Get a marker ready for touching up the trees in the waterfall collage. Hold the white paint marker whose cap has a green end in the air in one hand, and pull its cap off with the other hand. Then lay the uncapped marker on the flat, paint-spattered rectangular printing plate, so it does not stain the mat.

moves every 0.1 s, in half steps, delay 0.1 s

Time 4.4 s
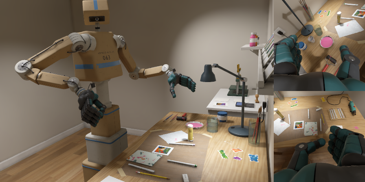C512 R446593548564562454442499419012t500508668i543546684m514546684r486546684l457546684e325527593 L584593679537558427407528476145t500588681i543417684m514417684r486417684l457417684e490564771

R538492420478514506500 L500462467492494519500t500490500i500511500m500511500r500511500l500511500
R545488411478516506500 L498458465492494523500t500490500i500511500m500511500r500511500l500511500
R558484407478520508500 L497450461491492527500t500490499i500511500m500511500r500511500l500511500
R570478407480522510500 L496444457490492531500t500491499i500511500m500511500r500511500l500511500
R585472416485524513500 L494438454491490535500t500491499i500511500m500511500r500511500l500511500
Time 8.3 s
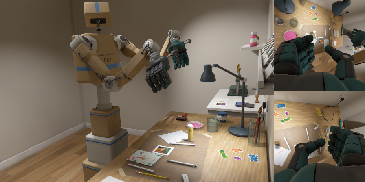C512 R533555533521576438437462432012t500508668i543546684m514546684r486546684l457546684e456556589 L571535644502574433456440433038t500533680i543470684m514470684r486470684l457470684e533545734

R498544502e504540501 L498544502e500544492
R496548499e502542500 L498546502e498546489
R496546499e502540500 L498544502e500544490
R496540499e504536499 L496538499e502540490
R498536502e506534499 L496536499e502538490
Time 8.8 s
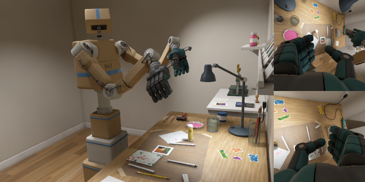C512 R533568533521575438437462432012t500508668i543546684m514546684r486546684l457546684e456569589 L571548645502574433456440433038t500533680i543470684m514470684r486470684l457470684e532557734

R498536502e506536499 L498538502e502538490
R498534502e507534497 L498536502e504538491
R496536499e507536497 L498536502e504538491
R496540499e505538497 L498538500e502540490
R496540499e507538497 L496538499e504540491
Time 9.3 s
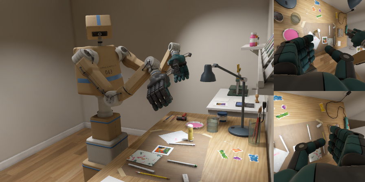C512 R533578533521575438437462432012t500508668i543546684m514546684r486546684l457546684e456580589 L571559645502574433456440433038t500533680i543470684m514470684r486470684l457470684e532568734

R498540502e507538497 L496538499e504542491
R498538502e507538497 L498536502e504540491
R498540502e506538499 L498540502e503540493
R498538500500500502500e507536497 L498538502e504540491
R498536500e507536495 L496536499e504540491
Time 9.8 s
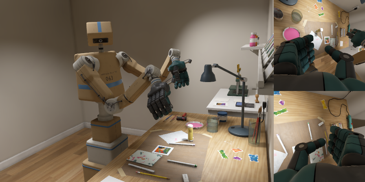C512 R533590533521575438437462432012t500508668i543546684m514546684r486546684l457546684e456592589 L571571644502574433456440433038t500533680i543470684m514470684r486470684l457470684e533580734

R498538500e505538497 L496538499500500500500e504540491
R496538501e505540497 L496538501e504540491
R496540501e505540497 L498538502e503542493
R498536500e505538495 L498536502e505540493
R498538500e505540497 L498540500e503542493
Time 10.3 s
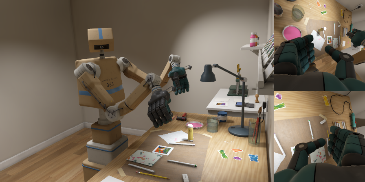C512 R533602533521576438438461432012t500508668i543546684m514546684r486546684l457546684e457604589 L571582644502574433456440433038t500533680i543470684m514470684r486470684l457470684e534592734

R498540500e505540497 L498540500e503542493
R498540500e505540497 L498540502e503542493
R498538502e505540497 L498536502e505540493
R498536502e505540497 L498536502e505540493
R498536500e505540495 L498536500e505540493
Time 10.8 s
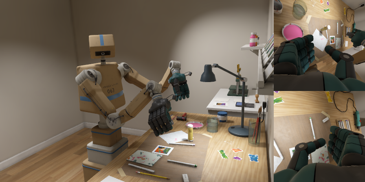C512 R533613533521576438438461432012t500508668i543546684m514546684r486546684l457546684e457615588 L571594644502574433456440433038t500533680i543470684m514470684r486470684l457470684e534603735

R498536500e505540495 L498538500e505542493
R496538499e505540495 L498536500e505542493
R496538499e505542495 L496538501e505542493
R498538500e505542495 L496538501e505542493
R498538502e505542497 L498538502e505542493
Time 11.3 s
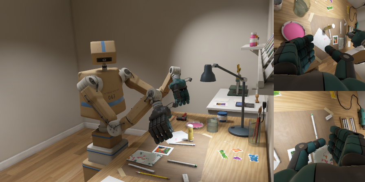C512 R533625533521576438438461432012t500508668i543546684m514546684r486546684l457546684e458627587 L571605644502574433456440433038t500533680i543470684m514470684r486470684l457470684e536615735

R498534502e505540495 L498532500e507538493
R498528500e508536491 L498526500e511536494
R498520500e510530490 L498520502e511528494
R498512500e507520493 L498514502e507520493
R498504502e505508497 Le503510493
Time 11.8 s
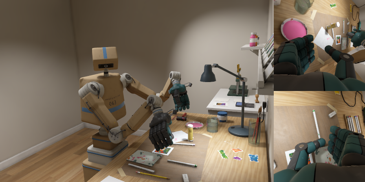C512 R533634533521576438438461432012t500508668i543546684m514546684r486546684l457546684e459638586 L571614644502574433456440433038t500533680i543470684m514470684r486470684l457470684e538624736

R498498502500500498500
hold
hold
hold
R514508488506500511500
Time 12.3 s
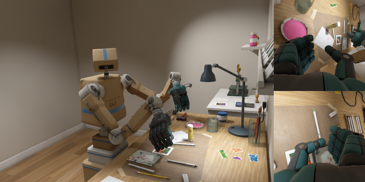C512 R533634533521575438438462432012t500508668i543546684m514546684r486546684l457546684e459640585 L571615645502574433456440433038t500533680i543470684m514470684r486470684l457470684e539625736

R533514476512502523500
R540516471513502527500 L498498500
R537516474514502525500
R528514479514502525500
R519512483514500525500
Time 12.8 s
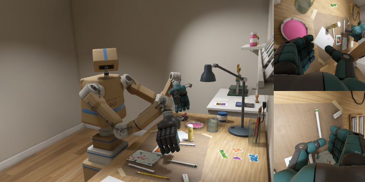C512 R542639527505584445444457429012t500508668i543546684m514546684r486546684l457546684e470627580 L571615644502574433456440433038t500533680i543470684m514470684r486470684l457470684e538625736

R510512488514500525500
R503514493514500523500
R494516499514502523500
R487516502512502523500
R485520505508500514500
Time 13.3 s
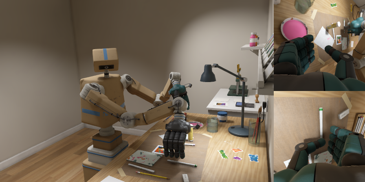C512 R545644524483589457454454424012t500508668i543546684m514546684r486546684l457546684e480610578 L571615644502574433456440433038t500533680i543470684m514470684r486470684l457470684e538625737

R484524507
R486526508
R489522504
R491518502
R495512503
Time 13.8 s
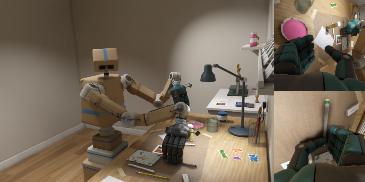C512 R542651525478589460457454422012t500508668i543546684m514546684r486546684l457546684e480611579 L571615645502574433456440433038t500533680i543470684m514470684r486470684l457470684e538625737

R498508502
R496508501
Rt500498502
Rt500496504
Rt500495505
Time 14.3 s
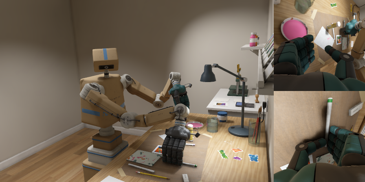C512 R542653526478589460457454423010t500510666i543546684m514546684r486546684l457546684e480612580 L571615645502574433456440433038t500533680i543470684m514470684r486470684l457470684e538625736

Rt500493505
Rt500492506
R494500497t500491506
R493496495t500491506
Rt500491505
Rt500493504
Rt500495502
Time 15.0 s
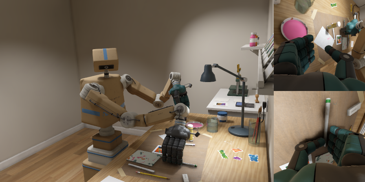C512 R542652525478589460457454423014t500506669i543546684m514546684r486546684l457546684e480611579 L571615645502574433456440433038t500533680i543470684m514470684r486470684l457470684e538626736

Rt500498501
Ri500495500m500495500r500495500l500495500
Rt500502499
Rt500503498
Rt500504498i500496500m500496500r500496500l500496500
Rt500504498i500496500m500496500r500496500l500496500
Rt500503499i500496500m500496500r500496500l500496500
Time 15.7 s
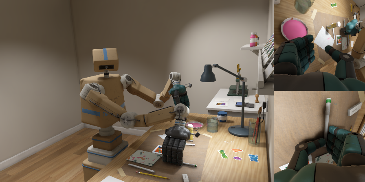C512 R542652525478589460457454422007t500509667i543541684m514541684r486541684l457541684e480612579 L571615644502574433456440433038t500533680i543470684m514470684r486470684l457470684e538625736

R496496501t500500501i500496500m500496500r500496500l500496500
Rt500498501i500496500m500496500r500496500l500496500
Ri500496500m500496500r500496500l500496500
Rt500497501i500496500m500496500r500496500l500496500
Rt500496502i500497501m500497501r500497501l500497501
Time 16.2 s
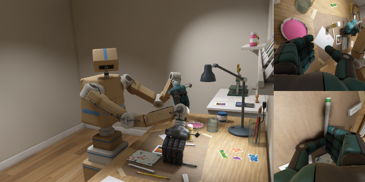C512 R541652525478589460457454422001t500510667i543536684m514536684r486536684l457536684e480612579 L571615644502574433456440433038t500533680i543470684m514470684r486470684l457470684e538625737

Rt500495503i500497501m500497501r500497501l500497501
Ri500497501m500497501r500497501l500497501
Rt500503498i500495500m500495500r500495500l500495500
Rt500508494i500493499m500493499r500493499l500493499
Rt500509493i500493498m500493498r500493498l500493498
